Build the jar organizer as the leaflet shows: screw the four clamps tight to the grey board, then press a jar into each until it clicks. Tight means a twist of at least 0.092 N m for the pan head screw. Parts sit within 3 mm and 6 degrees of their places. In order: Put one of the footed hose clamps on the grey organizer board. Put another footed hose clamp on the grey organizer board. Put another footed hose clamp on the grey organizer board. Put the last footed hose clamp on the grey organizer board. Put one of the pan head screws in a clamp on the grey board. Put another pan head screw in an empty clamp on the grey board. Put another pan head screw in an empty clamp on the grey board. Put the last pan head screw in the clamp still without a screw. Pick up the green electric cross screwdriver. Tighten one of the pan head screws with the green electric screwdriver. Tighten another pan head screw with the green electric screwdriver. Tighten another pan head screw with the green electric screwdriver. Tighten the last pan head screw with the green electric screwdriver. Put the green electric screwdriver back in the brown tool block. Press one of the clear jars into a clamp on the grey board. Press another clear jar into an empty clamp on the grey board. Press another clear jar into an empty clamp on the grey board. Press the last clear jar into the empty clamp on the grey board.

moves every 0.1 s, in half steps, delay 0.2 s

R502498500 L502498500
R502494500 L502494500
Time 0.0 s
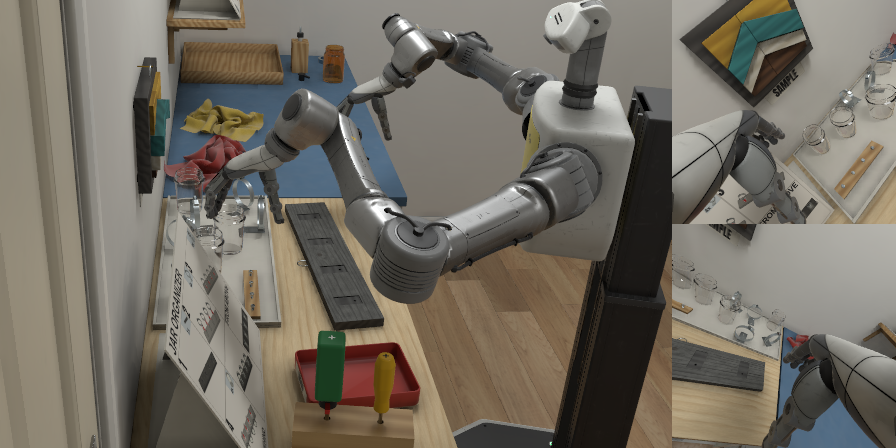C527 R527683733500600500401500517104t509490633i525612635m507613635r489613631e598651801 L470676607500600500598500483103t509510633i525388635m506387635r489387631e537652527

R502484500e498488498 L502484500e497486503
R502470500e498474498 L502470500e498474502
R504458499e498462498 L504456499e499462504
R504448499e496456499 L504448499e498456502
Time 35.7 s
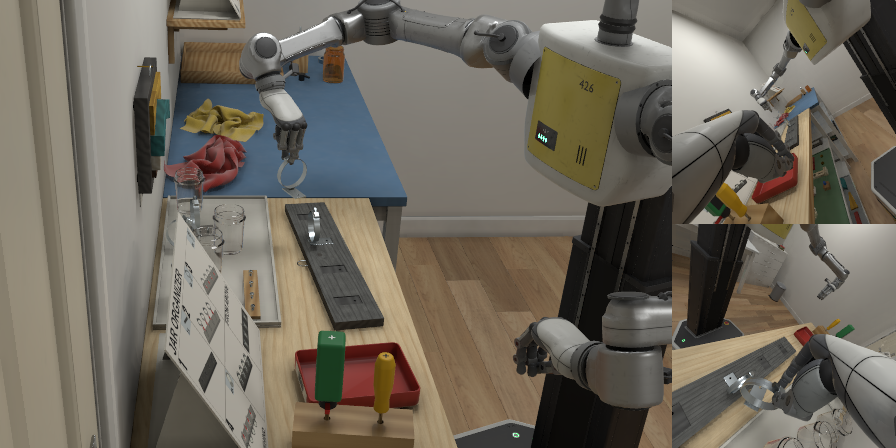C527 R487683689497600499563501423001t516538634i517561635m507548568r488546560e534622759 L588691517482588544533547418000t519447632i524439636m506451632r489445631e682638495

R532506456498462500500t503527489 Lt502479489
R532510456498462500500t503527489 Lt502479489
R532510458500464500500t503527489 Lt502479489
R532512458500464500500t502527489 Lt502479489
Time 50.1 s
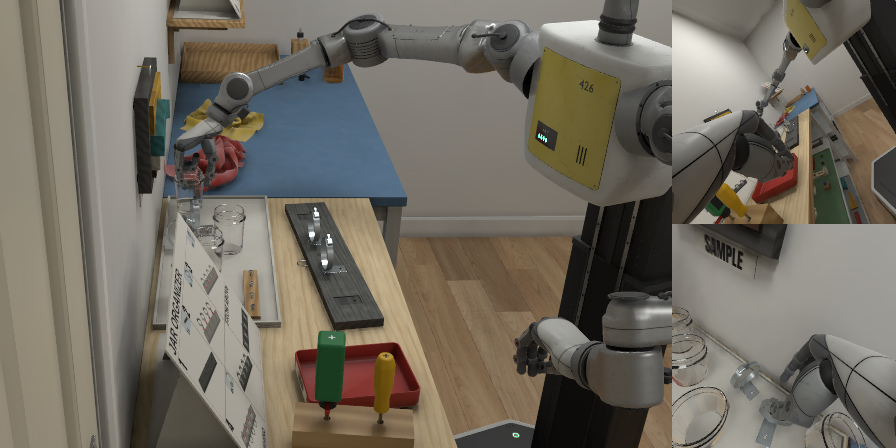C527 R432708698508597477405500470019t514526634i517575636m507547580r489543571e528634750 L588691517482588544533547418000t519447632i524439636m506451632r489445631e682638495

R502522502 Lt502479489
R502518502 Lt502479489
R502510500 Lt502479489
R502504500 Lt502479489
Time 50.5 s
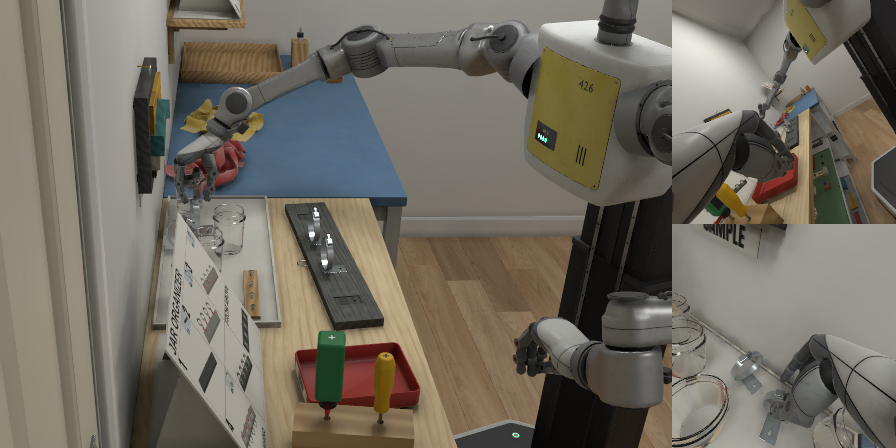C527 R432715698507597477405500470019t514526634i517575636m507547580r489543571e528638749 L588691517482588544533547418000t519447632i524439636m506451632r489445631e682638495

Lt502479489
Rt501503500i500496500 Lt502479489
Rt501506500i500493500 Lt502479489
Lt502479489
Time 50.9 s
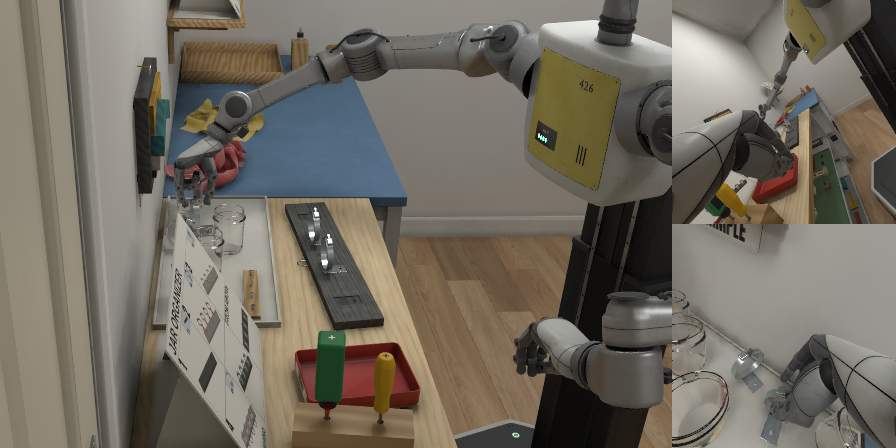C527 R432716698507597477405500470018t515526634i517575636m507547580r489543571e528639749 L588691517482588544533547418000t519447632i524439636m506451632r489445631e682638495

Rt501505500i500493500 Lt502479489
Rt501504500i501493500 Lt502479489
Rt501504500i501493500 Lt502479489
Rt501504500i501493499 Lt502479489
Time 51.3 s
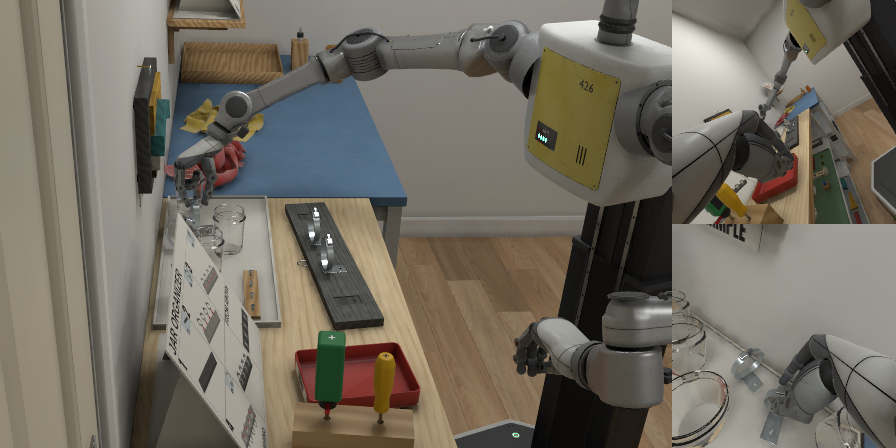C527 R432716698507597477405500470008t516532634i517567636m507547580r489543571e528639749 L588691517482588544533547418000t519447632i524439636m506451632r489445631e682638495

Rt501504500i501493499 Lt502479489
Rt500503499i500495498 Lt502479489
Rt501514495i502485494m500500498r500500498 Lt502479489
Rt502525490i504476489m500500496r500500497 Lt502479489
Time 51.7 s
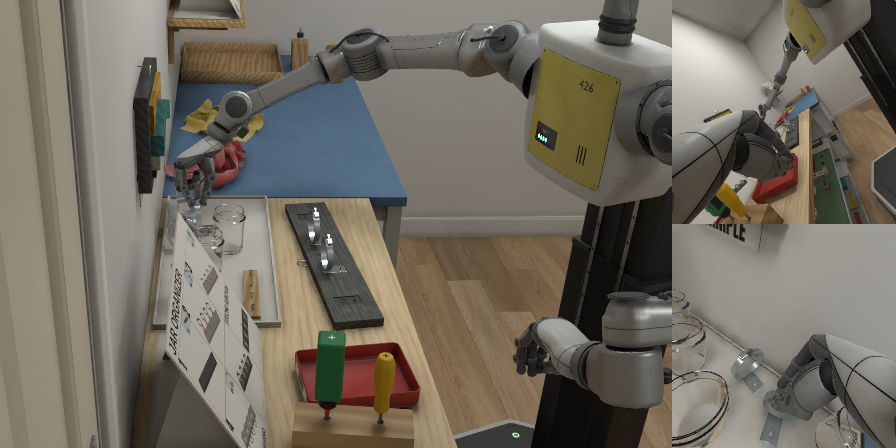C527 R432716698507597477405500470003t516535635i518561636m507547580r489543571e528639749 L588691517482588544533547418000t519447632i524439636m506451632r489445631e682638495

Rt503530487i505472486r500500497 Lt502479489
Rt503529488m500500497r500500497 Lt502479489
Rt503528488i505472486m500500497r500500497 Lt502479489
R502496502t503528489m500500497r500500497 Lt502479489
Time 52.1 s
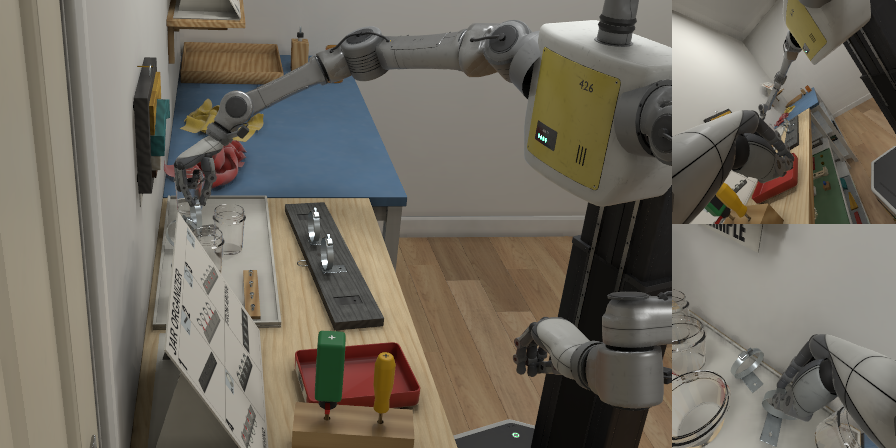C527 R432716698507597477405500470000t516537634i519560635m507547576r489543568e528639749 L588691517482588544533547418000t519447632i524439636m506451632r489445631e682638495

R502492502t503528489m500500497r500501497 Lt502479489
R502486500t503528488m500500497r500501497 Lt502479489
R502480500t503528488m500500497r500501497 Lt502479489
R502474500t503528488m500500497 Lt502479489
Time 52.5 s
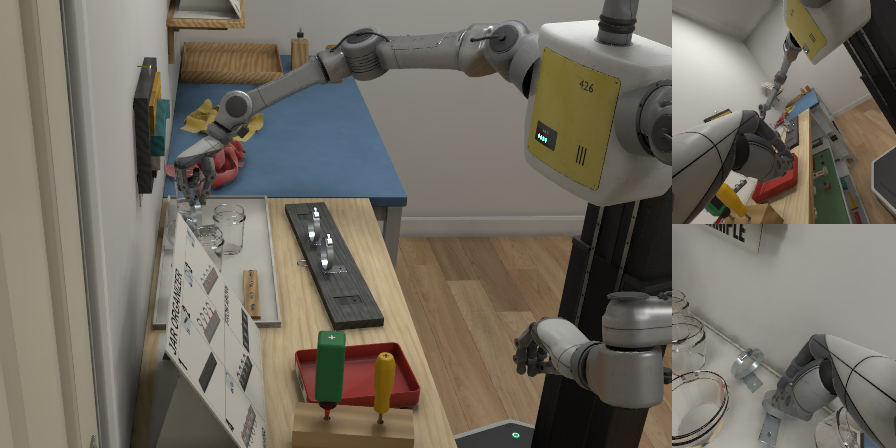C527 R432715698507597477405500470001t516537634i517560635m507547572r489544564e528638749 L588691517482588544533547418000t519447632i524439636m506451632r489445631e682638495

R502466500t503528488m500500497r500501498 Lt502479489
R502466500t503528488m500501497 Lt502479489
R502478502t503528488r500502499 Lt502479489
Rt503528488 Lt502479489
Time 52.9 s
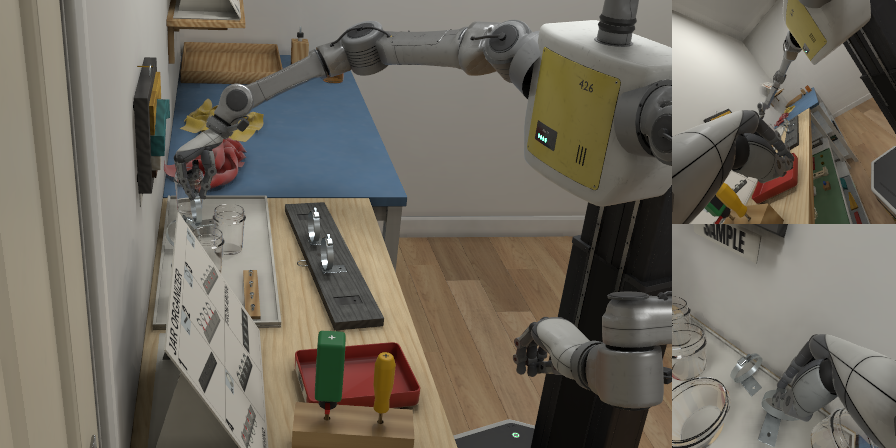C527 R432709698507597477405500470001t516537634i517560635m507548569r489545561e528634750 L588691517482588544533547418000t519447632i524439636m506451632r489445631e682638495

Rt503528488 Lt502479489
R502498500t503528488 Lt502479489
Rt503528488 Lt502479489
Rt503528488 Lt502479489
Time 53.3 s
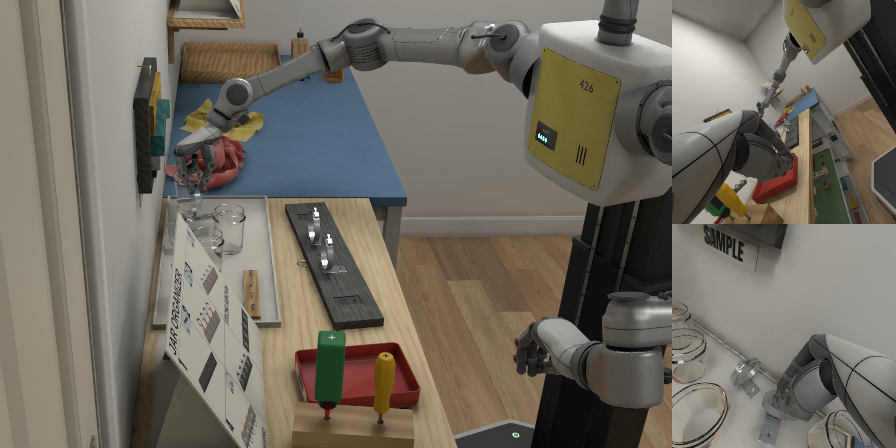C527 R432708698507597477405500470001t516537634i517560635m507549568r489547560e528633751 L588691517482588544533547418000t519447632i524439636m506451632r489445631e682638495

Rt503528488 Lt502479489
R507494503498500500500t503528488 Lt502479489
R516488507493500504500t503528488 Lt502479489
R534482513487502507500t502528488 Lt502479489
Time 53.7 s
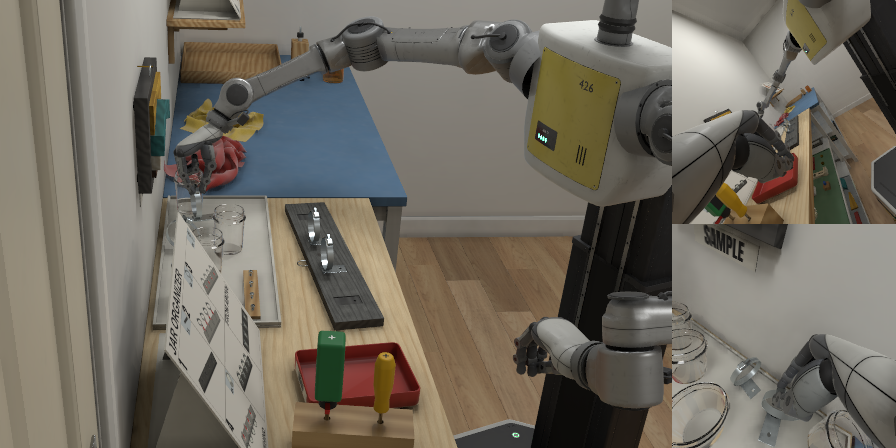C527 R432708698507597477405500470001t516537634i517560635m507549568r489547560e528633751 L588691517482588544533547418000t519447632i524439636m506451632r489445631e682638495

R560478522486502509500t502528488 Lt502479489
R582476529484500510500t502528488 Lt502479489
R595478533486500509500t502528488 Lt502479489
R601482533491500506500t502528488 Lt502479489
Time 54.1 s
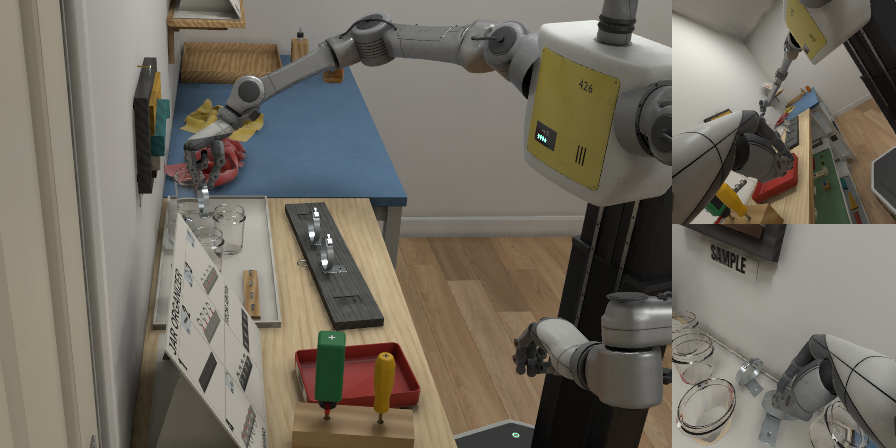C527 R441705701502595469404492471001t516537634i517560635m507549568r489547560e539630763 L588691517482588544532547418000t519447632i524439636m506451632r489445631e682638495

R601486531497500505500t502528488 Lt502479489
R602492529t502528488 Lt502479489
R603496531502500500500t502528488 Lt502479489
R603500531505502497500t502528488 Lt502479489
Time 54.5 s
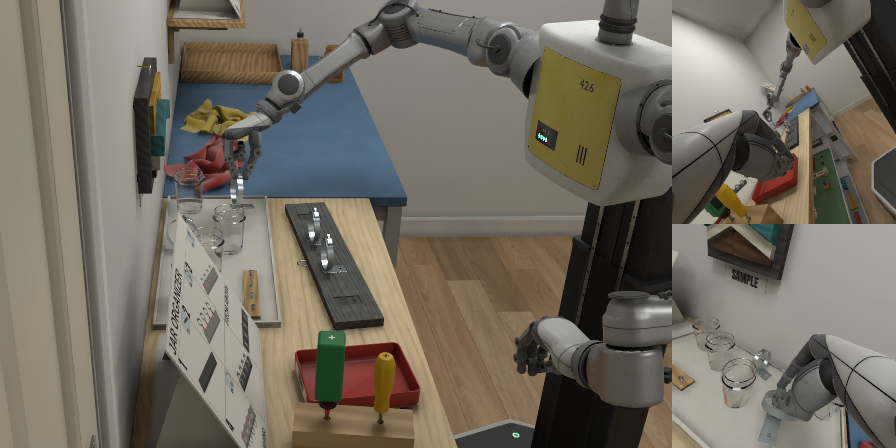C527 R464701709497593465405486472001t516537634i517560635m507549568r489547560e555620776 L588691517482588544533547418000t519447632i524439636m506451632r489445631e682638495

R601504531509502496500t502528488 Lt502479489
R597508530509502494500t502528488 Lt502479489
R586514527505506493500t502528488 Lt502479489
R570520522501508494500t502528488 Lt502479489
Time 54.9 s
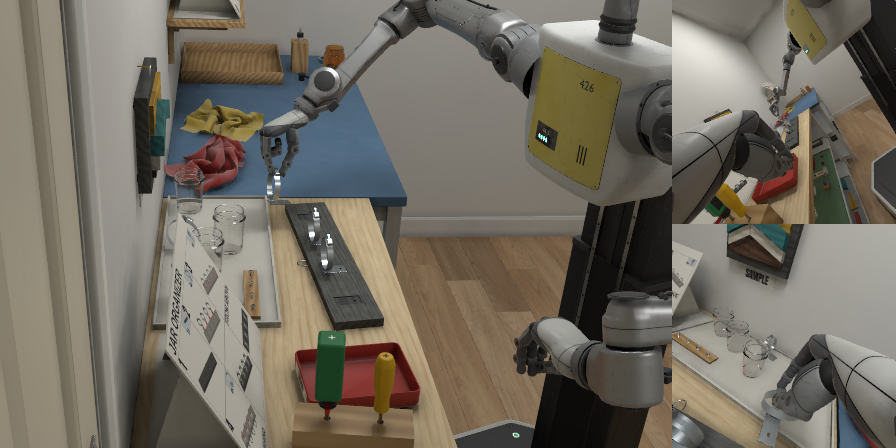C527 R485702715498595470404489474001t516537634i517560635m507549568r489547560e567609781 L588691517482588544532547418000t519447632i524439636m506451632r489445631e682638495

R544520515497508497500t502528488 Lt502479489
R522520508495506497500t502528488 Lt502479489
R507520505t502528488 Lt502479489
R503518503t502528488 Lt502479489
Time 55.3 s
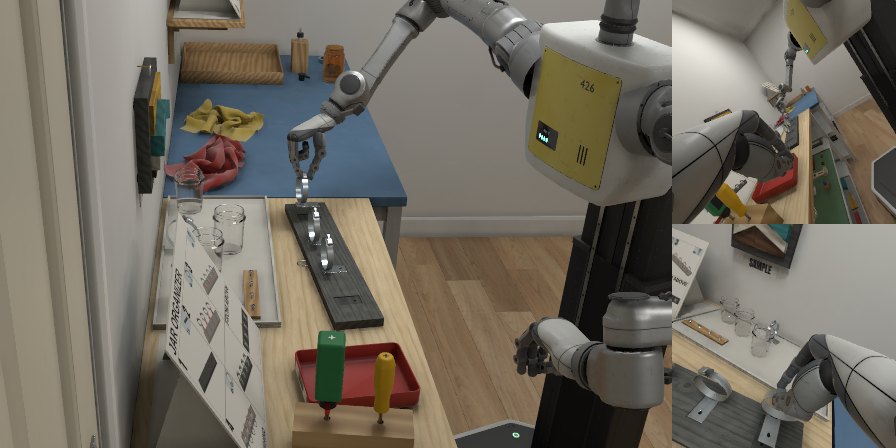C527 R495706718499595469402492479001t516537634i517560635m507549568r489547560e573609783 L588691517482588544533547418000t519447632i524439636m506451632r489445631e682638495

Rt502528488 Lt502479489
Rt502528488 Lt502479489
Rt502528488 Lt502479489
R502498500t502528488 Lt502479489
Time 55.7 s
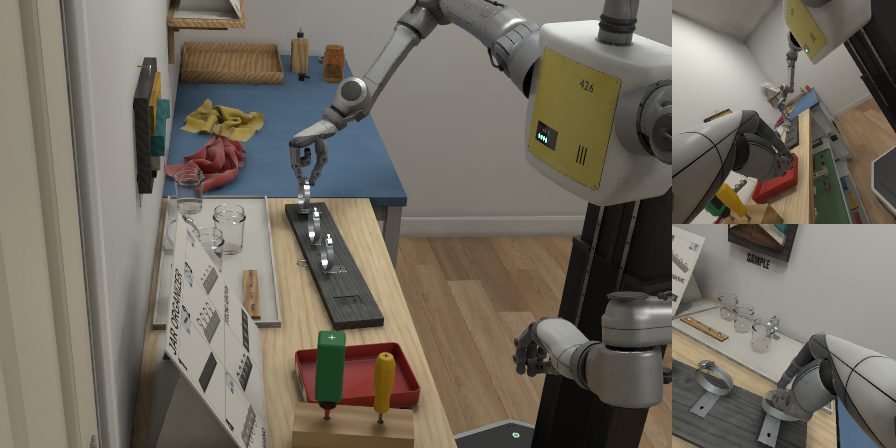C527 R495709718499595469402492480001t516537634i517560635m507549568r489547560e573611784 L588691517482588544533547418000t519447632i524439636m506451632r489445631e682638495

Rt502528488 Lt502479489
Rt502528488 Lt502479489
Rt502528488 Lt502479489
Rt502528488 Lt502479489
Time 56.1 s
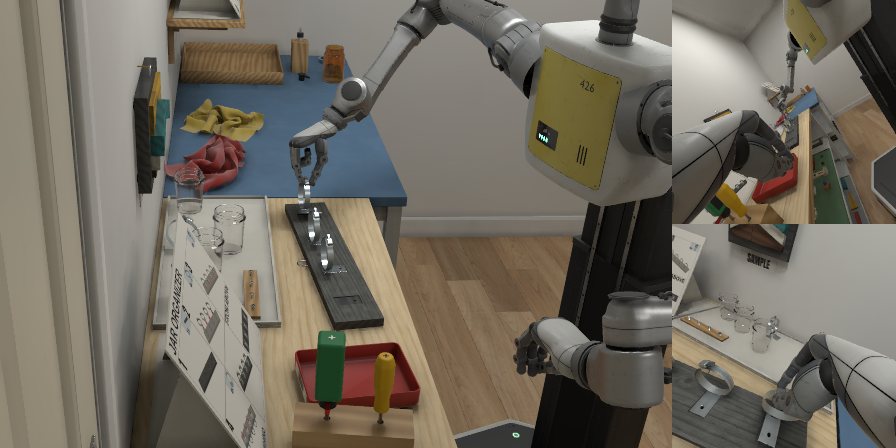C527 R495709718499595469402492479001t516537634i517560635m507549568r489547560e573611784 L588691517482588544533547418000t519447632i524439636m506451632r489445631e682638495

R502496502t502528488 Lt502479489
Rt501528488 Lt502479489
R502498502t501528488 Lt502479489
Rt501528488 Lt502479489
Rt501528488 Lt502479489
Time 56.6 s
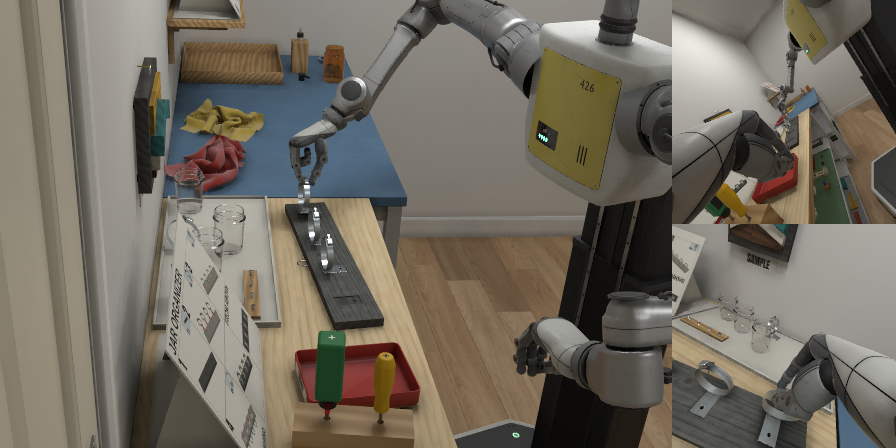C527 R495709718499595469402492480001t516537634i517560635m507549568r489547560e573611784 L588691517482588544533547418000t519447632i524439636m506451632r489445631e682638495

Rt501528488 Lt502479489
Rt501528488 Lt502479489
Rt501528488 Lt502479489
Rt501528488 Lt502479489
Rt501528488 Lt502479489
R502498502500500502500t501528488 Lt502479489
R503504497499502504500t501528488 Lt502479489
R505508495497504505500t501528488 Lt502479489
R503508497499502504500t501528488 Lt502479489
R502506500t501528488 Lt502479489
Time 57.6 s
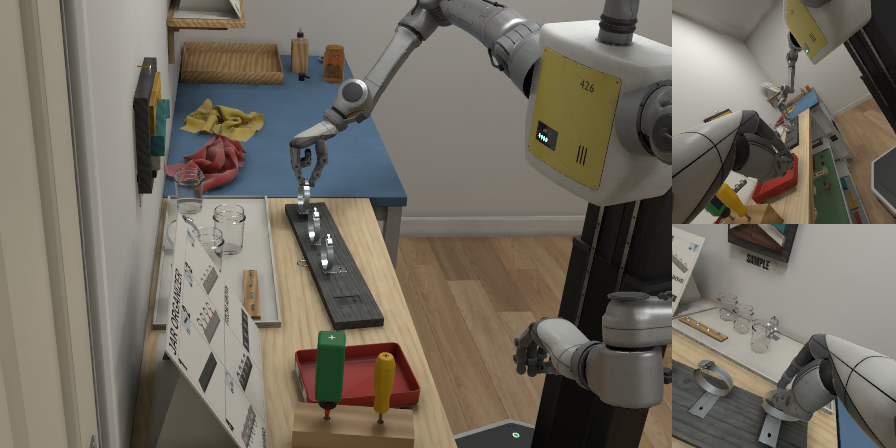C527 R495710718497595468402490481001t516537634i517560635m507549568r489547560e574614784 L588691517482588544533547418000t519447632i524439636m506451632r489445631e682638495

R502504500t501528488 Lt502479489
R502502502t501528488 Lt502479489
R505502505t501528488 Lt502479489
R506500507t501528488 Lt502479489
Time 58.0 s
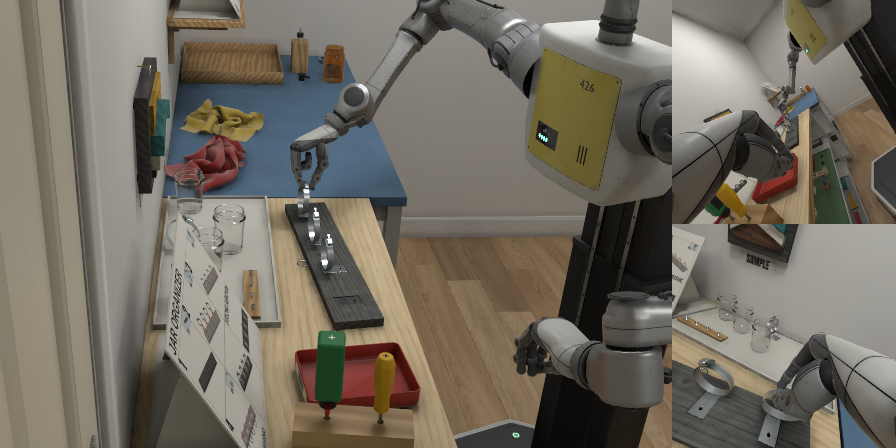C527 R495711718496595468402489481001t516537634i517560635m507549568r489547560e574615784 L588691517482588544533547418000t519447632i524439636m506451632r489445631e682638495

R505498503502500500500t501528488 Lt502479489
R503500497505500497500t501528488 Lt502479489
R500502492509500496500t501528488 Lt502479489
R498504490512500497500t501528488 Lt502479489
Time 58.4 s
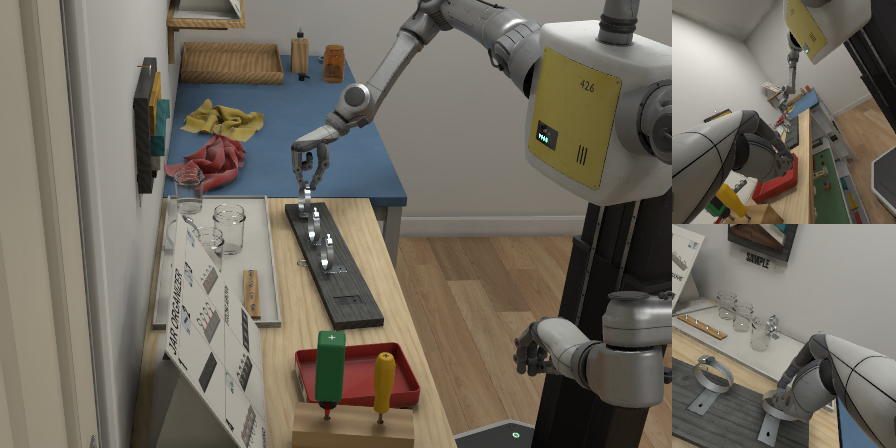C527 R496712718497595470402491481001t516537634i517560635m507549568r489547560e573614784 L588691517482588544533547418000t519447632i524439636m506451632r489445631e682638495

R497504488512500497500t501528488 Lt502479489
R500502492512500497500t501528488 Lt502479489
R501500496508500498500t501528488 Lt502479489
R500500498t501528488 Lt502479489
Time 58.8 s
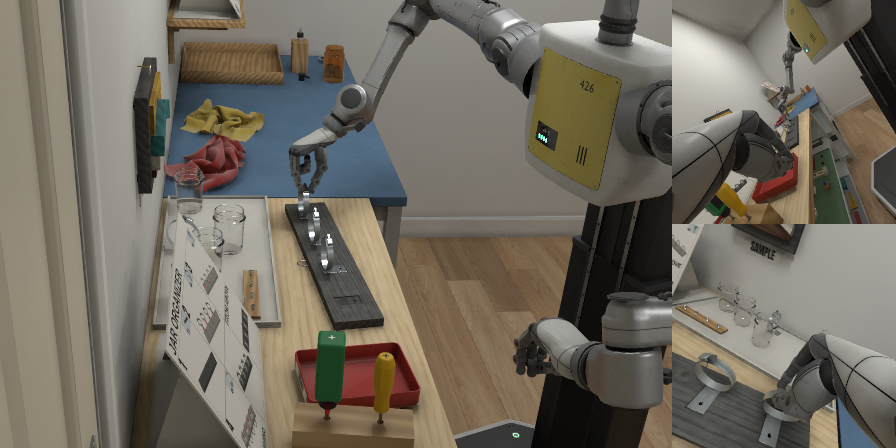C527 R495713716499597477402494480001t516537634i517560635m507549568r489547560e564607779 L588691517482588544533547418000t519447632i524439636m506451632r489445631e682638495

Rt500528488 Lt502479489
R502500502t500528488 Lt502479489
R502500502t500528488 Lt502479489
Rt500528488 Lt502479489
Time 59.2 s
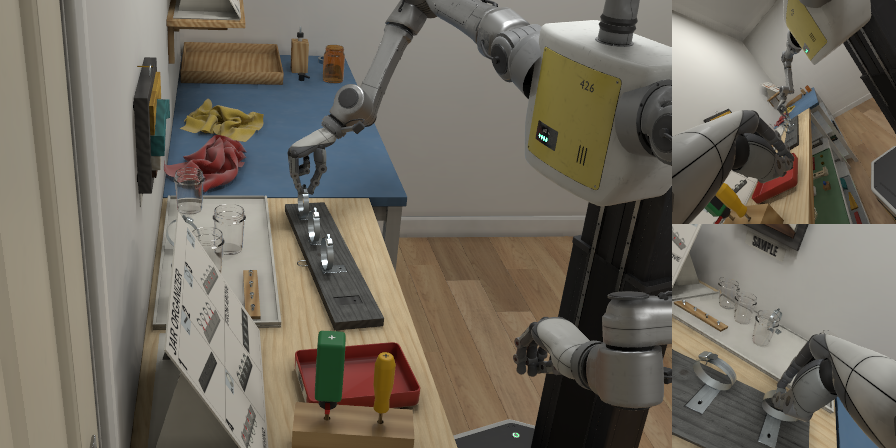C527 R494713715499598479402495480001t516537634i517560635m507549568r489547560e563607779 L588691517482588544533547418000t519447632i524439636m506451632r489445631e682638495

Rt500528488 Lt502479489
Rt500528488 Lt502479489
Rt500528488 Lt502479489
Rt500528488 Lt502479489
Rt500528488 Lt502479489
Rt500528488 Lt502479489
Rt500528488 Lt502479489
Rt499517494i503482493 Lt502479489
R502498502t500503499i501497499 Lt502479489
Rt500499500i500501500 Lt502479489
Lt502479489
Rt500499500 Lt502479489
Ri500500499 Lt502479489
Rt499496499i499503499 Lt502479489
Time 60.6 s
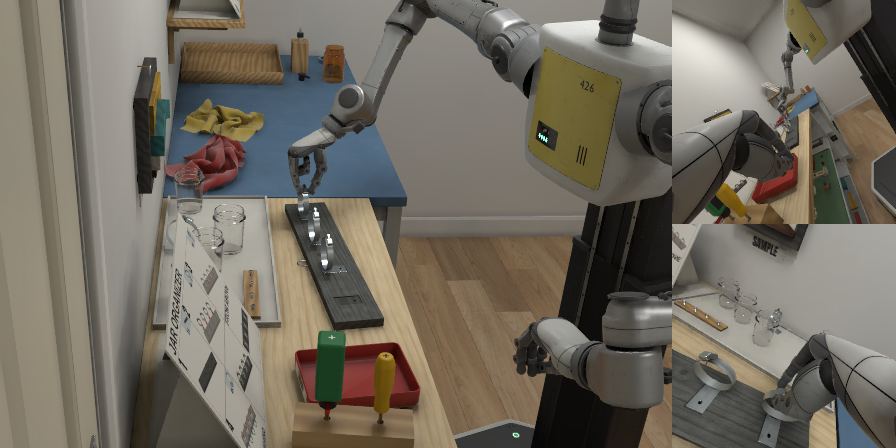C527 R494713715499598479402495480004t516535634i517562636m507549568r489547560e563607779 L588691517482588544533547418000t519447632i524439636m506451632r489445631e682638495

Rt499492500i499510499m500500502r500498504 Lt502479489
Rt499491500i499513500m500499508r500497507 Lt502479489
Rt499495501i499509501m500499505r500497507 Lt502479489
Rt500500501i500503501m500499508r500499506 Lt502479489
Rm500500506r500500504 Lt502479489
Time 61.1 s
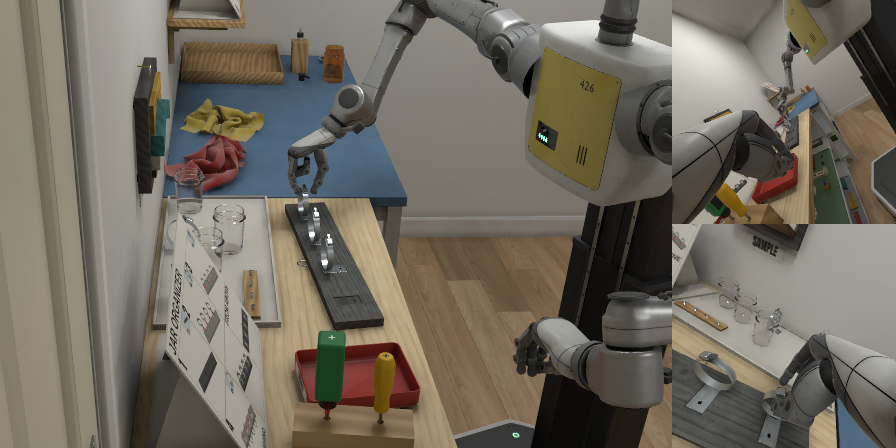C527 R494713715499598479402495480018t515526634i516574635m507547574r489544567e563607779 L588691517482588544533547418000t519447632i524439636m506451632r489445631e682638495

Lt502479489
Lt502479489
R502496502t500499500r500500501 Lt502479489
R502484502t500498500i500501500m500500501 Lt502479489
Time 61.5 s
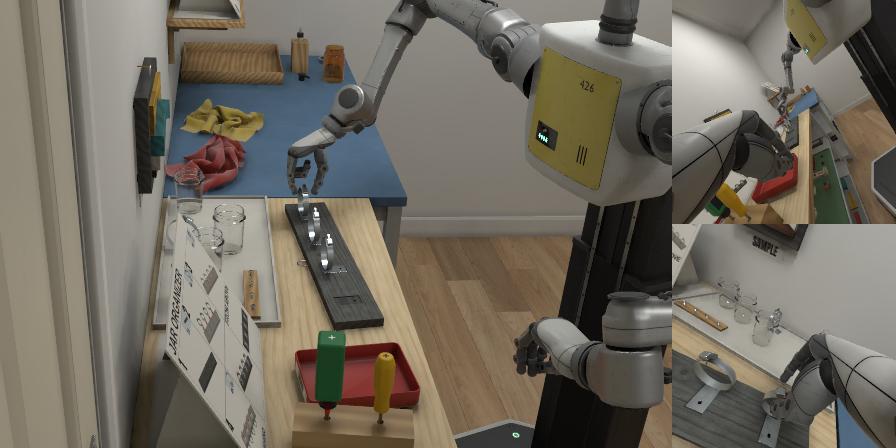C527 R494713715499598479402495480017t515528635i517574636m507547579r489544571e563607779 L588691517482588544533547418000t519447632i524439636m506451632r489445631e682638495

R502468500 Lt502479489
R495460495505492503500 Lt502479489
R485458489507482505500 Lt502479489
R471454480506474509500 Lt502479489
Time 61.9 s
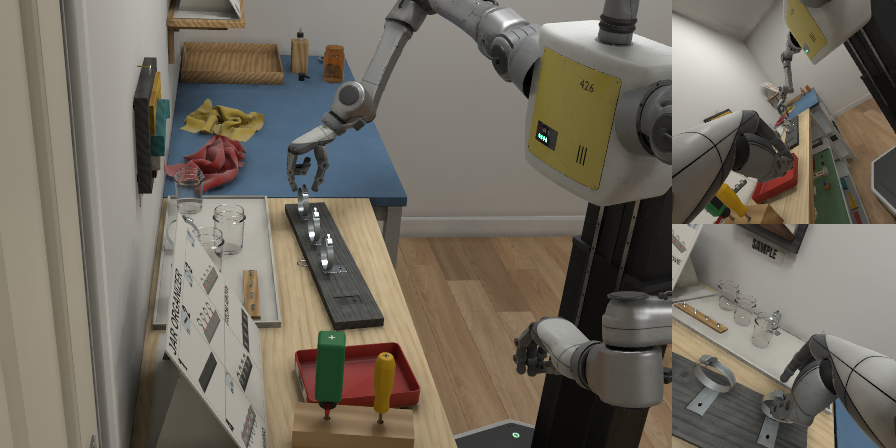C527 R494708715499598480403494478019t514526635i517575636m507547580r489544571e562601778 L588691517482588544533547418000t519447632i524439636m506451632r489445631e682638495

R460454474504468511500 Lt502479489
R452458469505466513500 Lt502479489
R450462466503466516500 Lt502479489
R447468464503464516500 Lt502479489
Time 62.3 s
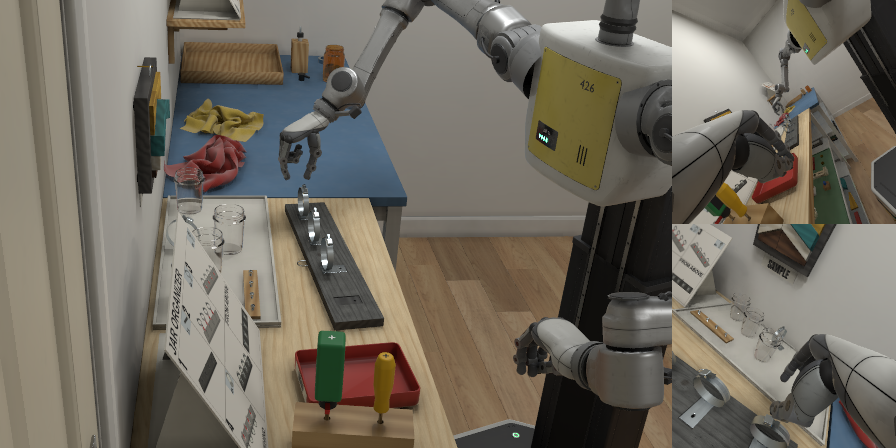C527 R487700711496599484409490460019t514526635i517575636m507547580r489544571e560600776 L588691517482588544533547418000t519447632i524439636m506451632r489445631e682638495

R445474463503464516500 Lt502479489
R440478460503466516500 Lt502479489
R438482460503466516500 Lt502479489
R438486458505466515500 Lt502479489
